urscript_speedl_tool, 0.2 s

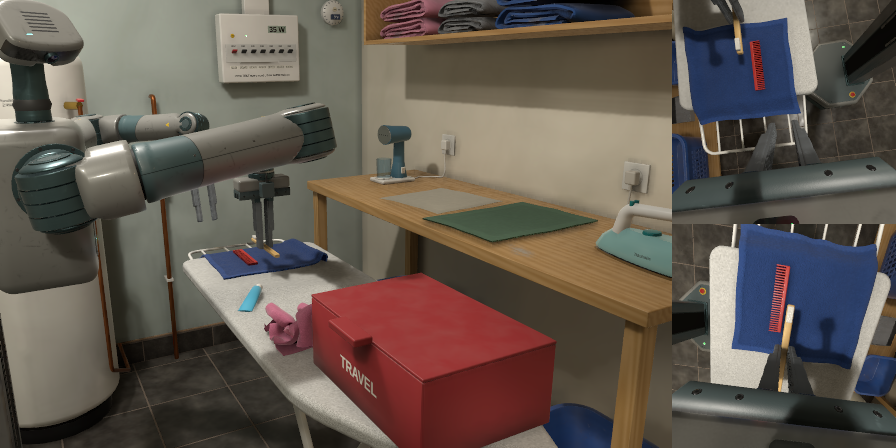R -184 422 1427, 0 100 0, 89 0 46, 12. L -365 401 1621, 14 95 -28, -89 0 -46, 29. Base. Camera 1369, 0 25 97, 100 2 0

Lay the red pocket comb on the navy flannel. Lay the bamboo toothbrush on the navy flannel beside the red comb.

speedl(in_tool([0.109, -0.038, 0.012, 0.00, 0.00, 0.00]), a=5) # right
rq_move(237) # right
speedl(in_tool([-0.047, 0.023, -0.018, 0.00, 0.09, 0.00]), a=5) # left
rq_move(197) # left
set_base([0.000, 0.000, 0.00])
